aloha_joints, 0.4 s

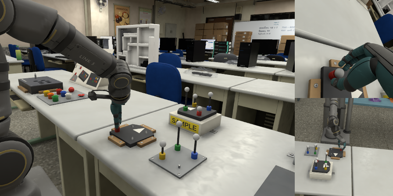R joints -10 -4 -7 126 42 41 -77, 410 105 46, -1 -1 -100, 61 79 -2, 27, tips 13 19 104, 18 59 106, 4 60 105. Torso joints 327. Base. Camera 34 -434 326, 67 69 -28, 72 -69 2
[-0.175, -0.067, -0.121, 2.194, 0.731, 0.719, -1.352, 0.34, 0.013, 0.019, 0.104, 0.018, 0.059, 0.106, 0.004, 0.060, 0.105, 0.327, 0.000, 0.000, 0.000]

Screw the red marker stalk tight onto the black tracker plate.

[-0.139, 0.313, -0.129, 1.732, 0.637, 1.417, -2.161, 0.34, 0.012, 0.019, 0.104, 0.018, 0.059, 0.106, 0.004, 0.060, 0.105, 0.327, 0.000, 0.000, 0.000]
